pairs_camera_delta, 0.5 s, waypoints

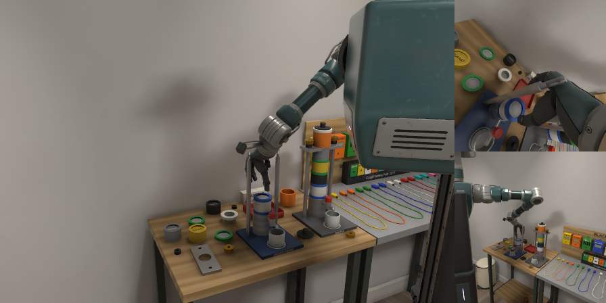R 103 99 1112, 16 92 36, -44 -26 86, 72, tips 15 3 124, 24 89 125, 6 90 125, -10 40 62, -22 39 55. Base. Camera 595, -1 -96 -29

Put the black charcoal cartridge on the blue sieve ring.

position x=-35 y=-49 z=+34 rotation rx=-0.1 ry=+2.6 rz=+0.7 grip=-1 thumb thumb_x=+0 thumb_y=+1 thumb_z=+0 index index_x=+0 index_y=+0 index_z=+0 middle middle_x=+0 middle_y=+0 middle_z=+0 ring ring_x=+0 ring_y=+0 ring_z=+4 little little_x=+1 little_y=+0 little_z=+4 | base forward=+0 left=+0 turn_left=+0.0
